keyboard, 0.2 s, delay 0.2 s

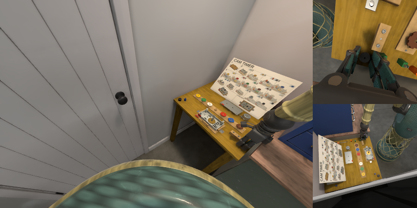R 506 587 255, 0 100 -1, 85 1 52, 35. Camera 1414, 0 72 70, 100 0 0

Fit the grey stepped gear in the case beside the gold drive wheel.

> x14
